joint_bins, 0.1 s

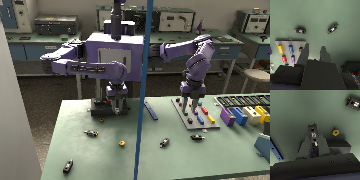R joints 94 12 92 96 58 112 26, 422 56 87, 0 1 -100, 36 -93 -1, 21. L joints 142 59 43 91 -30 -109 60, 511 384 180, 0 0 -100, 5 -100 0, 33. Torso joints 621. Base. Camera 1267 162 698, -86 -2 -51, -6 100 5

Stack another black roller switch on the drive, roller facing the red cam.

128 132 134 134 126 135 157 0 122 133 132 127 123 127 99 89 128 128 128 128
